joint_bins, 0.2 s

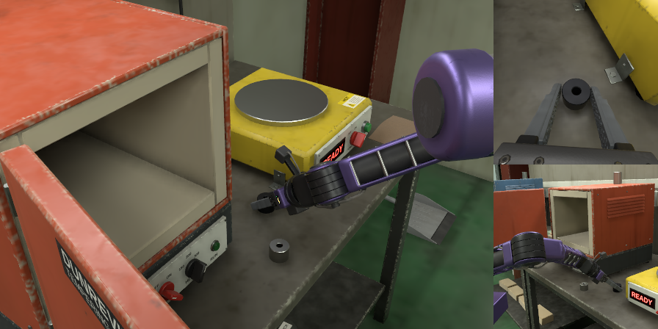R joints 26 66 73 115 50 -49 89, 584 275 20, 68 32 -66, 42 -91 -1, 43. Torso joints 52. Camera -319 457 741, 82 -13 -56, -16 -99 0

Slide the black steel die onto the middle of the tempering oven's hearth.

128 128 128 128 128 128 128 94 128
